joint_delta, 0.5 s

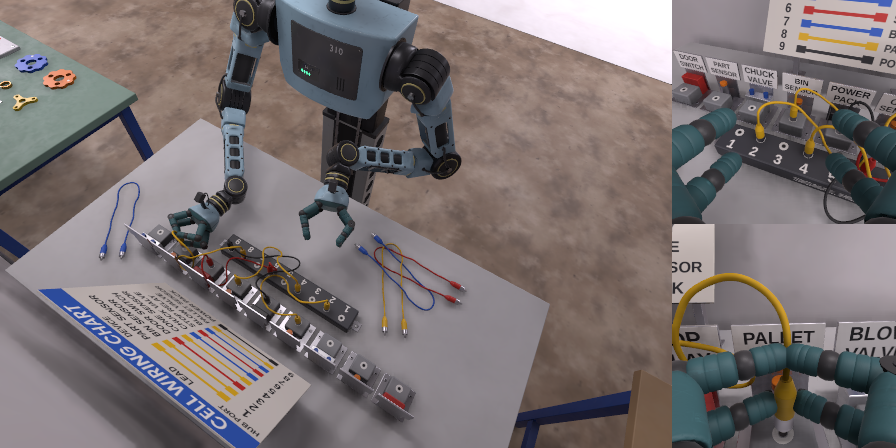R joints 13 18 -46 80 99 45 19, 600 -142 86, 100 -7 0, -7 -100 1, 0, tips 19 -4 107, 19 7 107, -19 13 108, -19 -12 107. L joints -17 25 -35 138 129 74 -28, 427 204 183, 88 31 -35, 33 -94 0, 64, tips 19 40 123, 19 -40 123, -19 -40 124, -19 40 124. Torso joints 769. Base. Camera 807 419 930, -49 -24 -84, -52 85 6

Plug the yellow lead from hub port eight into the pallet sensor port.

R504490498484496504494500t500508493i500488489m500484488r500514489 L500500500500500500500499t500500500i500500500m500500500r500500500 B500500500
